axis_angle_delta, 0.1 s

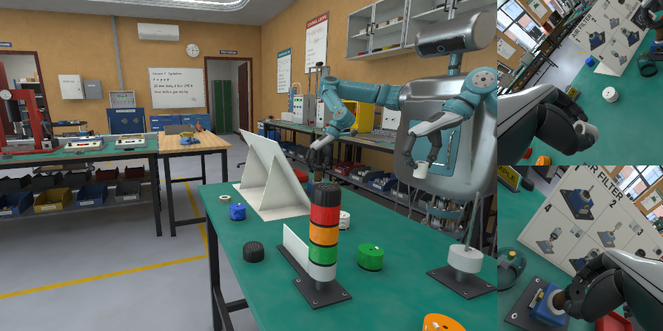R 493 -186 120, 0 0 -100, 99 -17 0, 29, tips 16 24 124, 24 68 125, 6 68 125. L 447 220 224, 0 0 -100, -94 34 0, 21, tips 15 -28 124, 21 -62 124, 3 -66 125. Base. Camera 1084 731 398, -29 -92 -25, -95 31 -2

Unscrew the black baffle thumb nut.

right position: 0.1 0.0 0.0; rotation: 0.01 0.00 1.00 28.4; gripper: 1.4; thumb: -0.1 1.7 -0.4; index: -0.1 -0.6 -0.1; middle: 0.0 -0.7 -0.2
left position: 0.1 0.0 0.1; gripper: 0.6; thumb: 0.0 -0.9 -0.2; index: 0.0 0.3 -0.1; middle: 0.1 0.6 -0.2
base: 0.0 0.0 0.0
